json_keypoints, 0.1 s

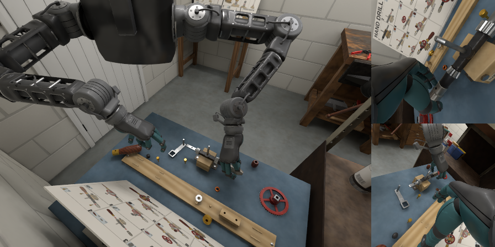R 423 91 151, 1 0 -100, 18 98 1, 96, tips 15 -12 123, 24 105 124, 6 106 125, -10 40 67. L 455 405 59, 24 43 -87, -87 49 0, 37, tips 15 -21 124, 24 -73 126, 7 -73 125, -10 -40 66. Base. Camera 751 230 614, -68 -1 -73, -3 100 1
{"right": {"points": [421.3, 90.3, 270.6, 412.1, 33.6, 150.3, 433.3, 147.7, 150.9], "thumb": [15.1, -12.2, 123.0], "index": [23.9, 105.4, 124.3], "middle": [6.1, 106.2, 125.3], "ring": [-10.1, 39.9, 66.9]}, "left": {"points": [426.3, 353.1, 163.9, 430.1, 418.6, 59.4, 480.0, 390.7, 59.4], "thumb": [15.1, -20.6, 124.5], "index": [23.6, -72.7, 125.9], "middle": [6.5, -72.9, 125.3], "ring": [-10.0, -39.7, 65.5]}, "base": [0.0, 0.0, 0.000]}

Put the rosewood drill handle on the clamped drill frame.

{"right": {"points": [410.8, 74.3, 261.5, 398.6, 23.6, 140.6, 425.8, 128.5, 142.5], "thumb": [15.1, -1.2, 124.0], "index": [23.9, 90.4, 125.3], "middle": [6.1, 94.2, 125.3], "ring": [-10.0, 39.7, 66.6]}, "left": {"points": [416.7, 349.1, 187.7, 418.7, 413.3, 82.4, 468.8, 385.9, 82.2], "thumb": [15.1, -20.7, 124.5], "index": [23.6, -72.6, 125.9], "middle": [6.5, -72.5, 125.3], "ring": [-10.0, -39.9, 65.3]}, "base": [-0.1, 0.1, 0.000]}
